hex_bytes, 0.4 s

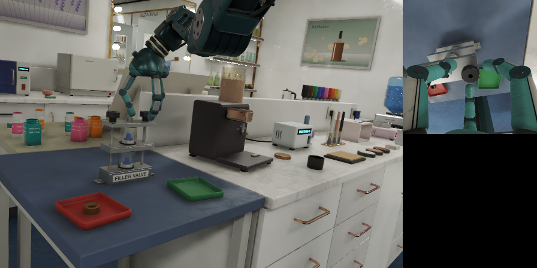R -132 108 827, 0 100 0, 100 0 4, 50, tips 0 -33 152, 29 17 152, -29 17 152. Camera 1160, 2 18 98, 99 -11 0

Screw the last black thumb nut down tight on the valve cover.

8028077F7800800801B1B8008437FF7CB7E88018327EB800
